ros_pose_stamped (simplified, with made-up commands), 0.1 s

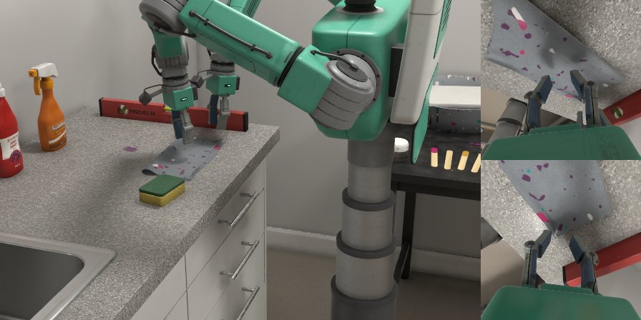R 426 -126 965, 8 10 -99, 74 -67 0, 34. L 471 -7 965, -7 -5 -100, 74 -67 -1, 34. Base. Camera -242 1584 1628, 31 -87 -39, -94 -33 -2
right_pose: {position: {x: 0.4261, y: -0.1259, z: 0.9651}, orientation: {x: -0.911, y: -0.407, z: -0.059, w: 0.029}}
right_gripper: {position: 0.0335}
left_pose: {position: {x: 0.4713, y: -0.0074, z: 0.9649}, orientation: {x: 0.913, y: 0.406, z: -0.042, w: 0.011}}
left_gripper: {position: 0.0344}
base: {forward: 0.0000, left: 0.0000, turn_left: 0.000}

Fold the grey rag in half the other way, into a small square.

right_pose: {position: {x: 0.4246, y: -0.1270, z: 0.9710}, orientation: {x: -0.950, y: -0.305, z: -0.058, w: 0.028}}
left_pose: {position: {x: 0.4901, y: -0.0539, z: 0.9700}, orientation: {x: 0.950, y: 0.309, z: -0.043, w: 0.006}}
base: {forward: 0.0000, left: 0.0001, turn_left: 0.000}
